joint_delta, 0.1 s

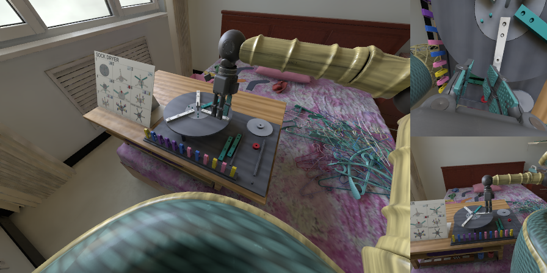R joints 105 17 91 105 118 91 17, 563 141 154, -22 1 -98, 92 -33 -21, 32. Torso joints 478. Camera 122 29 523, 60 25 -76, 38 -93 0

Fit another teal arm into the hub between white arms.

R514525472538551471723500
